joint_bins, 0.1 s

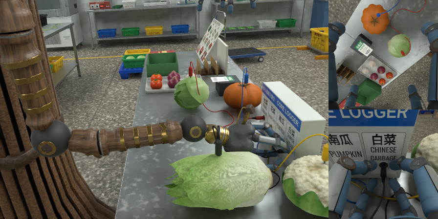R joints 48 -6 -57 97 -16 -24 147, 768 -116 61, 94 6 -34, -19 -72 -66, 44, tips 0 -32 179, 32 0 179, 0 32 179, -32 0 178. L joints 62 97 -81 101 99 -98 130, 665 385 456, 0 0 -100, 0 -100 0, 195, tips 0 110 179, 110 0 179, 0 -110 179, -110 0 179. Torso joints 442. Camera 478 -913 571, -7 91 -41, 100 5 -5

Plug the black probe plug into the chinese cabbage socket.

128 128 128 128 128 128 128 58 128 128 128 128 128 128 128 128 128 128 128 128 128 128 128 128 128 128 128 255 128 128 128 128 128 128 128 128 128 128 128 128 128
